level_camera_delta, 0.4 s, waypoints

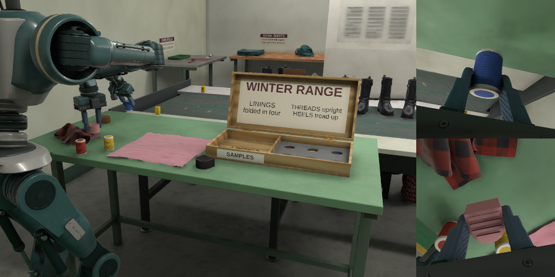R -444 412 1409, 1 100 1, 72 -1 70, 41. L -395 426 1860, 23 81 54, -93 1 37, 34. Base. Camera 493, 0 31 95, 100 0 0

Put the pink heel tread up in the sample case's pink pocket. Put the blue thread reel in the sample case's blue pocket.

R537466484500454499489 L543462445500502500486 B500500500
